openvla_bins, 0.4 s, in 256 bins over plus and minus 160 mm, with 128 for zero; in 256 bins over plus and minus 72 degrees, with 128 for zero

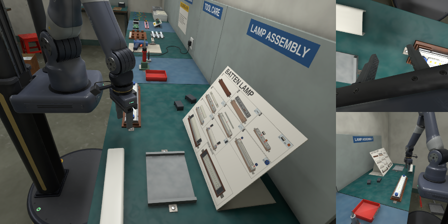R -159 30 702, -8 82 57, -62 -48 61, 61. Base. Camera 527, 9 -82 -57

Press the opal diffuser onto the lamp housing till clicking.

121 165 76 133 68 87 171 128 128 128
